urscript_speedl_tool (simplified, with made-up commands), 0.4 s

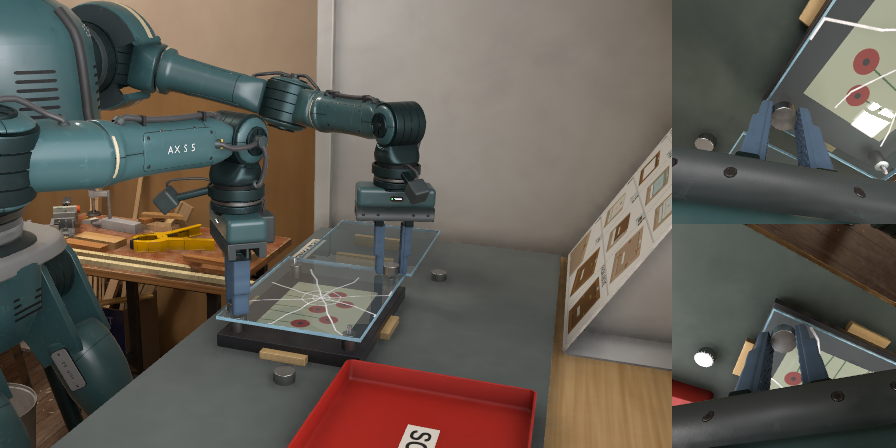R -117 360 870, -1 100 0, -35 0 94, 24. L 90 361 1023, -1 100 0, -100 -1 -4, 24. Base. Camera 431, 1 28 96, 100 -2 0

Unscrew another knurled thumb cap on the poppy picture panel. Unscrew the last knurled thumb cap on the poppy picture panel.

right: speedl(in_tool([0.000, 0.000, 0.000, 0.00, -0.01, 0.01]), a=5)
right: rq_move(165)
left: speedl(in_tool([0.000, 0.000, 0.000, 0.00, 0.00, -0.01]), a=5)
left: rq_move(176)
set_base([0.000, 0.000, 0.000])
